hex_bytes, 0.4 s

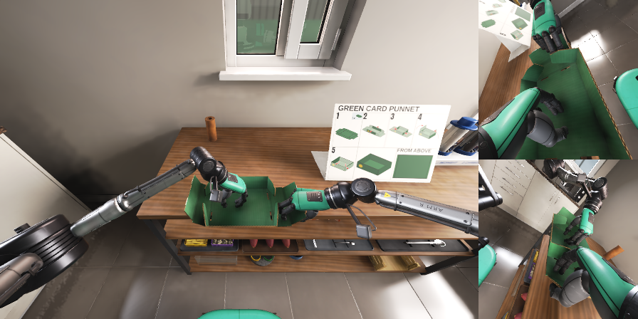R 171 493 264, -22 97 5, -95 -22 21, 25, tips 16 29 122, 23 68 124, 6 70 124, -10 40 64, -22 39 58. L -27 487 314, -18 98 -5, -94 -19 -29, 28, tips 15 -25 124, 23 -66 125, 6 -69 125, -10 -40 66, -22 -39 60. Base. Head 0 35. Camera 507, 0 67 75, 100 0 0

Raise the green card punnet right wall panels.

7FE8317BBB998047D8FFF7FC8337F47FC7C37F67F47B67F88008007EA80C80D7E480080080080080080092F80080080080B7DD801800800800800800800800800800800800800800800
